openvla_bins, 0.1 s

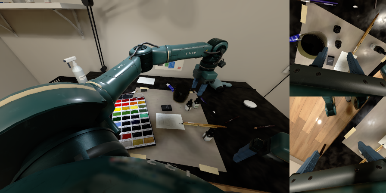R 298 195 232, 0 75 66, -70 -47 54, 110. L 282 -38 523, -1 75 66, 7 65 -75, 55. Base. Head 46 41. Camera 476, 0 -75 -66

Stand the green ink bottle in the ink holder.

128 128 128 128 128 128 255 138 133 138 128 128 128 128 128 128 128 128 128
